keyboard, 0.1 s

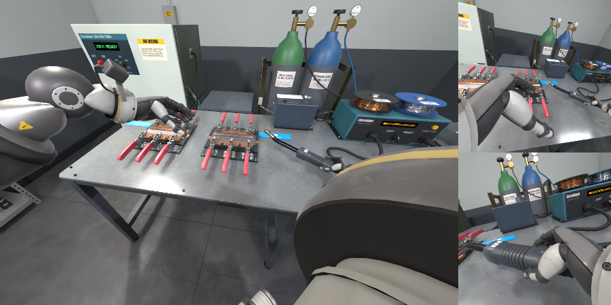R 422 477 493, -59 54 60, 62 -18 77, 34, tips 9 13 104, 17 62 105, 2 59 105, -10 56 102, -23 58 92. L -104 184 330, 77 64 0, 1 0 -100, 76, tips 13 5 104, 18 -84 106, 3 -84 106, -10 -84 102, -23 -83 89. Head -36 40. Camera 541, 0 64 76, 100 0 0

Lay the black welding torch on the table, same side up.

R> d1 f7 w1 k1 x15 L> x1
